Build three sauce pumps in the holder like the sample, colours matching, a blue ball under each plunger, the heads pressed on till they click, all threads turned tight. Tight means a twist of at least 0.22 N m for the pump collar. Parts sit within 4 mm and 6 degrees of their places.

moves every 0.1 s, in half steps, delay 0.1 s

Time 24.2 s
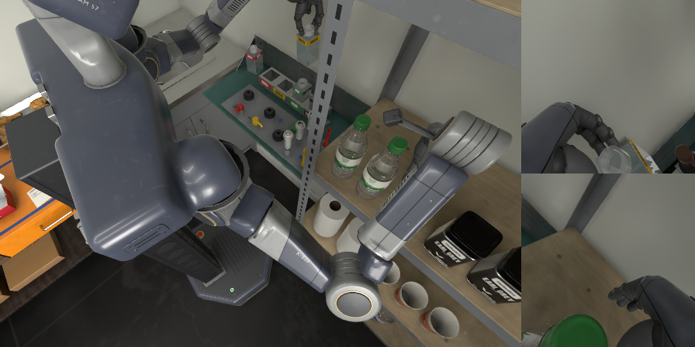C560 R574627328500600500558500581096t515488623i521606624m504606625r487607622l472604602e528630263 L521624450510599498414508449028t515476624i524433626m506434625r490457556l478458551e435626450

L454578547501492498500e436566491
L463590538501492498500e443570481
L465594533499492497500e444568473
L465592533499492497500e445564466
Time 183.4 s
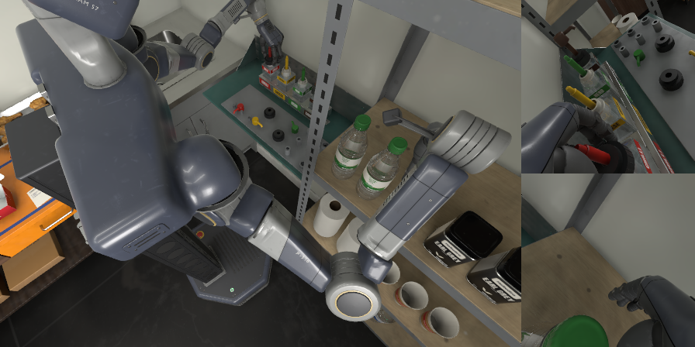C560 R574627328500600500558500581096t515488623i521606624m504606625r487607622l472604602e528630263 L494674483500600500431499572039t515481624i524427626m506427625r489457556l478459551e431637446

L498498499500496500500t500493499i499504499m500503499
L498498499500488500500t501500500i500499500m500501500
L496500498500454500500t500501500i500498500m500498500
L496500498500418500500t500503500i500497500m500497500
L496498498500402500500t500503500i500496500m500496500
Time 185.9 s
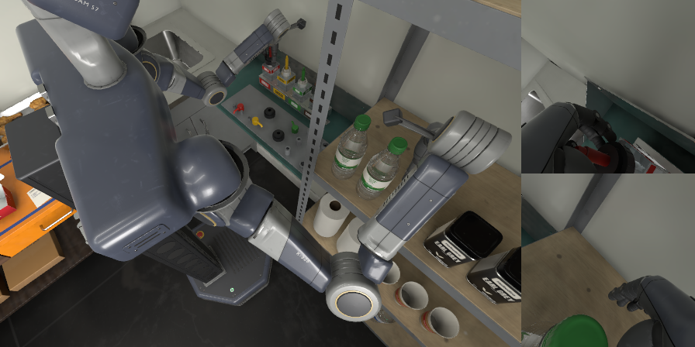C560 R575627328500600500558500581096t515488623i521606624m504606625r487607622l472604602e528630263 L494674483499600500534500406047t515484624i524422626m506422625r490460566l478461560e440657423

hold
hold
L498498499499504497500t500495500i500506500m500505500
L498498499499514497500
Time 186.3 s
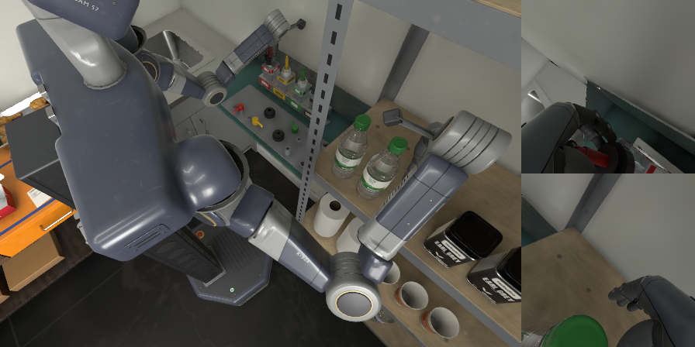C560 R575627328500600500558500581096t515488623i521606624m504606625r487607622l472604602e528630263 L494675483500600499533499406045t515483624i524424626m506423625r490460566l478461560e440657423

L497500501501554498500t500495500i499506500m500505500e459520499
L497500501501596498500t500501500i499501500m500505500
L496500498498614499500t500495499i499504499m500502499
L496500498500618500500t500487497i499507498m500505498r500500498l501500498
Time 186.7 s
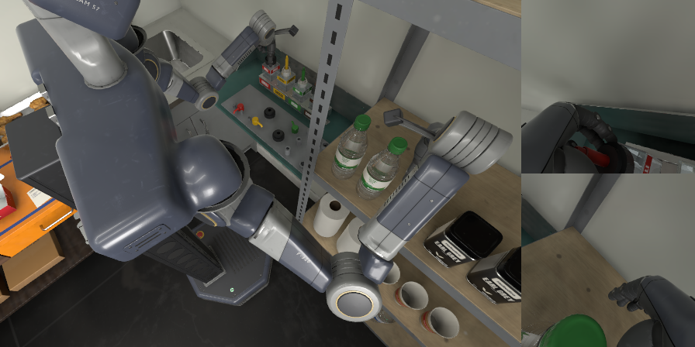C560 R574627327500600500558500581096t515488623i521606624m504606625r487607622l472604602e528630263 L494675483500600499474499404041t515483625i524426626m506428626r490460566l478461560e429662422

L498500499501620498500t501479495i499511497m500507497r500500497
L498498499499618497500t500479495i499512497m500508497l501500497
L498498499499618497500m500509498r500500497
L498498499501618498500t500480496r500500497l501500497
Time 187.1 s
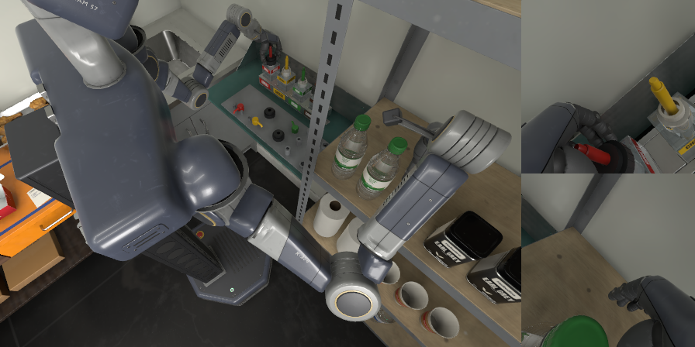C560 R575627328500600500558500581096t515488623i521606624m504606625r487607622l472604602e528630263 L494675483499600499408499460038t515480624i524427625m505428625r490460563l479461557e422660427

L497496501500618500500
L497496501498618499500r500500497l500500498
L498496499498612499500r500499497l500500498
L499496497498602499500
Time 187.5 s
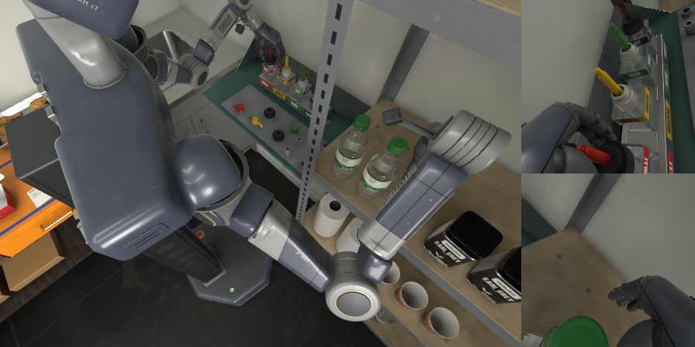C560 R574627328500600500558500581096t515488623i521606624m504606625r487607622l472604602e528630263 L494675483498600500411499545038t515480624i524427625m505428625r490460559l479460554e426645442

L497494497499572497500r500499498l500499498
L496494498501532498500
hold
Lr500499499l500499499
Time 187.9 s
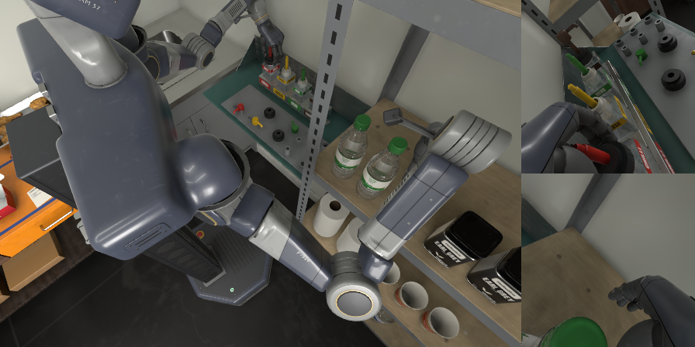C560 R575627328500600500558500581096t515488623i521606624m504606625r487607622l472604602e528630263 L494674483499600500430499571038t515480624i524427625m505428625r490459557l478459552e432636446

L496498498500500500500
hold
Lt501486497i499508499m500506498
L499500497500496500500t500496500i500502500m500502500
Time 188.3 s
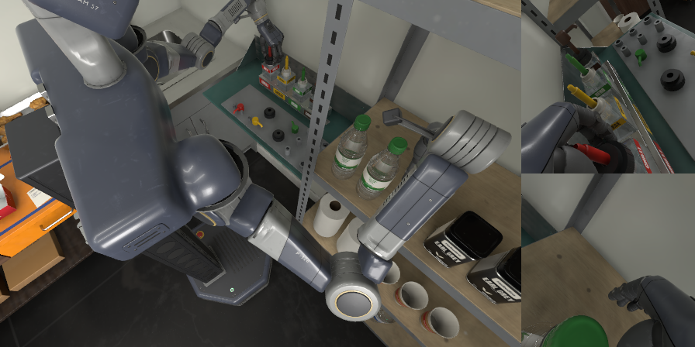C560 R574627328500600500558500581096t515488623i521606624m504606625r487607622l472604602e528630263 L494674483499600500430500571038t515480624i524427625m505428625r490458557l478459552e432636446

L497500497500486500500t500501500i500499500m500499500
L496498498500450500500t500502500i500498500m500498500e466544483
L497498501500416500500t500503500i500497500m500496500
L496498498500400500500i500497500
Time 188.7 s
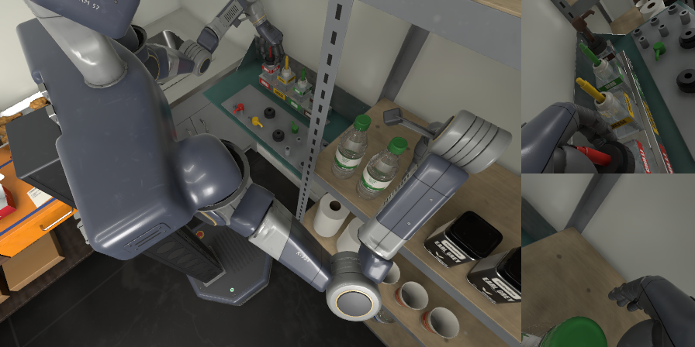C560 R574627328500600500558500581096t515488623i521606624m504606625r487607622l472604602e528630263 L494675483499600500409499542043t514483624i524424626m505425625r490458557l478459552e425646442

L496498498500398500500
L499498497500398500500
L501498498500398500500m500499500r500500501l500501501
L501498498500400500500r500502503l500500503
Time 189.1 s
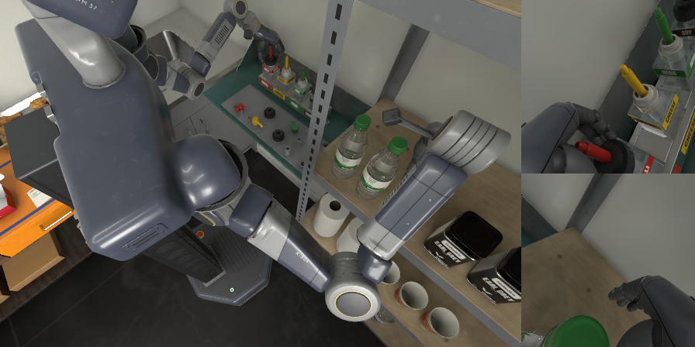C560 R574627328500600500558500581096t515488623i521606624m504606625r487607622l472604602e528630263 L494675483499600499406499466047t514485625i524422626m505423626r490458557l478459552e420659429

L499500497500400500500i499500500m501499500r500501506l501502505
L498500499500398500500l501501503
L498500499500398500500t501499500r500500503l500500503
L498498499499398502500r500500502l500500502
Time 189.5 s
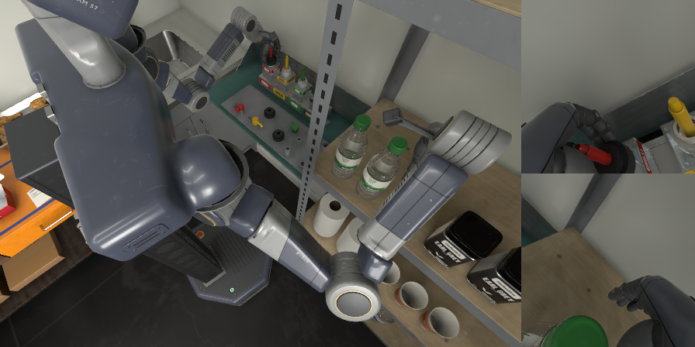C560 R574627328500600500558500581096t515488623i521606624m504606625r487607622l472604602e528630263 L494675483501600499455499411048t515485624i524422626m506422626r490460562l478460556e425663422

L498500499499398502500r500500502
L500498500501398503500r500500502e563468515
L498498499501408503500r500500502l501500501
L498498499499446502500
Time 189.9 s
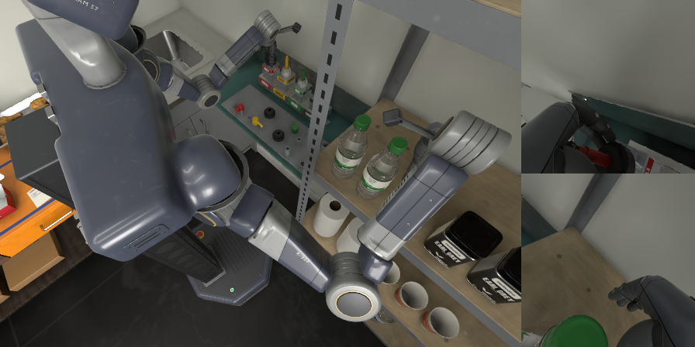C560 R575627328500600500558500581096t515488623i521606624m504606625r487607622l472604602e528630263 L494674483501600500528500404047t515484625i523422626m506422626r490460565l478460558e438658424

L498498499500482500500l500500501
hold
L496500498l500501501
Lt500495500i500505500m500505500
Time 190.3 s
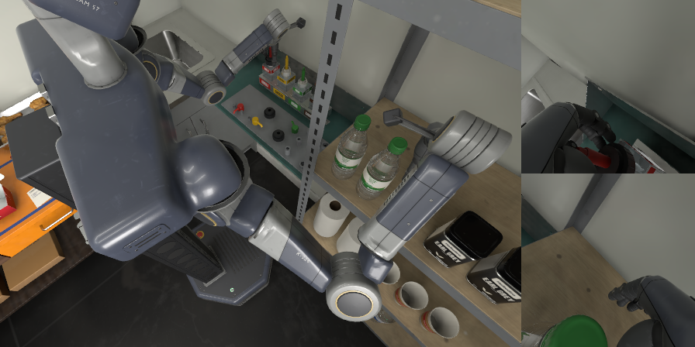C560 R574627327500600500558500581096t515488623i521606624m504606625r487607622l472604602e528630263 L494674483501600500535500406047t515484625i523422626m506422626r490460566l478461559e439656424

L496500498499504502500
L496500498498518504500t500495500i500505500m500505500
L496500498497552501500t500499500i500501500m500501500
L498500499498586499500t500492498i500504499m500504498r500500499l500500499
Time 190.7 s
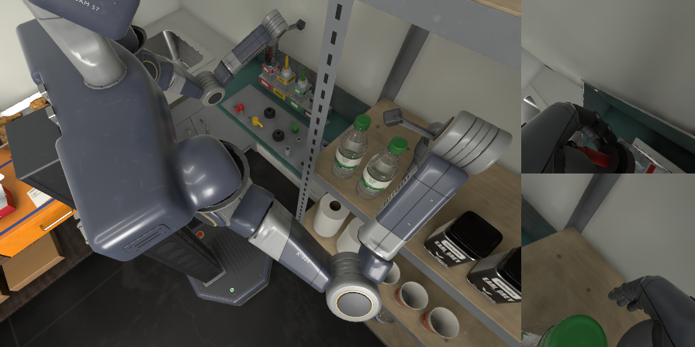C560 R575627327500600500558500581096t515488623i521606624m504606625r487607622l472604602e528630263 L494674482500600499517499401041t516482625i524426626m506426626r490460566l479461560e436658423

L496502498500600500500t500484497i499508499m500508498r500500497l501500497
L496500498500602500500t500479495i499510498m500510497
L498500499500604500500i499510498r500500497l501499497e452508509
L497502501499604497500i499511498m500511497r500500497l501499497
